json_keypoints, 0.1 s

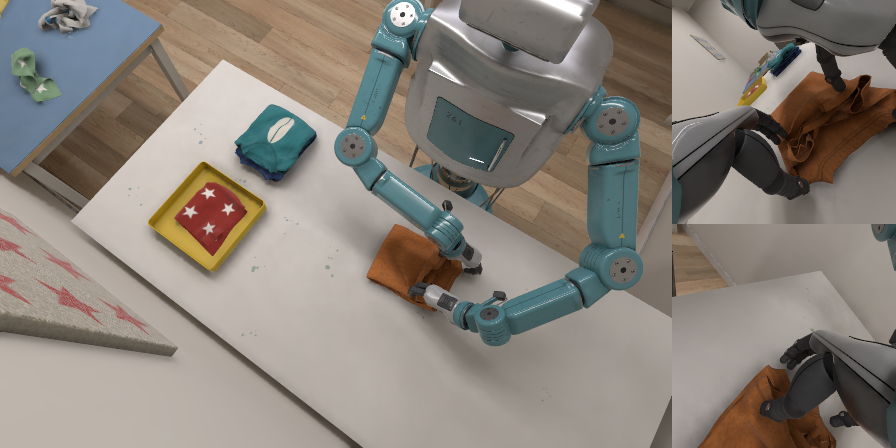R 360 141 35, 3 -17 -98, -18 97 -18, 64, tips 15 8 124, 21 86 125, 4 86 125. L 494 137 34, 0 -17 -99, -2 98 -17, 68, tips 15 -5 124, 22 -88 125, 4 -89 125. Base. Camera 775 96 1196, -26 -23 -94, -56 82 -5
{"right": {"points": [356.3, 162.2, 153.4, 368.0, 100.9, 42.7, 352.6, 182.1, 27.9], "thumb": [14.6, 7.5, 124.2], "index": [21.3, 86.5, 125.2], "middle": [3.8, 86.4, 125.0]}, "left": {"points": [493.1, 158.1, 152.0, 492.8, 181.0, 26.2, 494.4, 93.9, 41.4], "thumb": [15.1, -5.1, 124.3], "index": [21.5, -88.5, 125.0], "middle": [4.0, -88.6, 125.1]}, "base": [0.0, 0.0, 0.000]}

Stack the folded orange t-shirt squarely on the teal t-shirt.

{"right": {"points": [356.4, 162.2, 148.4, 368.0, 100.7, 37.7, 352.5, 182.3, 22.9], "thumb": [14.6, 7.2, 124.1], "index": [21.2, 86.7, 125.2], "middle": [3.8, 86.6, 125.1]}, "left": {"points": [493.1, 158.0, 148.0, 492.8, 181.2, 22.2, 494.4, 93.8, 37.3], "thumb": [15.2, -4.9, 124.3], "index": [21.5, -88.3, 125.0], "middle": [4.4, -88.8, 125.1]}, "base": [0.0, -0.1, 0.000]}
